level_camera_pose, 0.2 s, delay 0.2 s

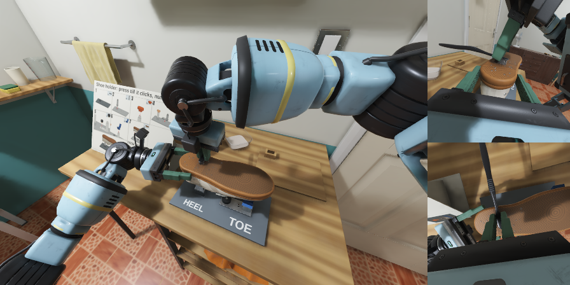R -28 287 296, 7 97 25, 92 3 -38, 12. L -66 325 295, 99 1 -14, -14 2 -99, 76. Base. Camera 466, 0 64 77, 100 0 0
R493572324507597525592503462012 L484581324599501486486502401076 B500500500

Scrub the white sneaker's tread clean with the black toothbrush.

R496572329507596525592503462000 L484581324599501486486502401066
